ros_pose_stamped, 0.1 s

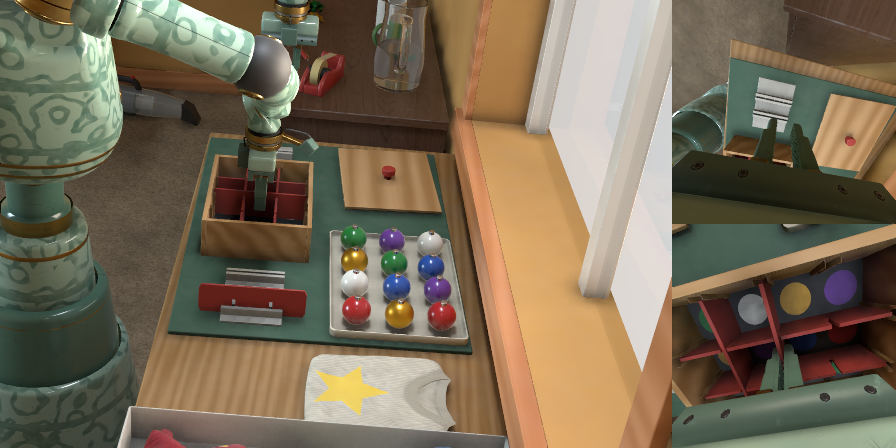R 400 -20 815, 0 0 -100, -29 -96 0, 3. L 508 241 957, 0 0 -100, 96 -29 0, 20. Base. Camera -31 -1631 1768, 29 81 -51, 95 -29 9
right_pose: {position: {x: 0.3998, y: -0.0203, z: 0.8149}, orientation: {x: -0.989, y: 0.146, z: 0.001, w: 0.001}}
right_gripper: {position: 0.0032}
left_pose: {position: {x: 0.5081, y: 0.2406, z: 0.9574}, orientation: {x: -0.802, y: -0.597, z: -0.001, w: 0.001}}
left_gripper: {position: 0.0204}
base: {forward: 0.0000, left: 0.0000, turn_left: 0.000}

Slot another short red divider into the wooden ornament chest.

right_pose: {position: {x: 0.4002, y: -0.0202, z: 0.8095}, orientation: {x: -0.989, y: 0.146, z: 0.000, w: 0.001}}
right_gripper: {position: 0.0002}
left_pose: {position: {x: 0.5081, y: 0.2405, z: 0.9574}, orientation: {x: -0.802, y: -0.597, z: -0.001, w: 0.001}}
base: {forward: 0.0000, left: 0.0001, turn_left: 0.000}
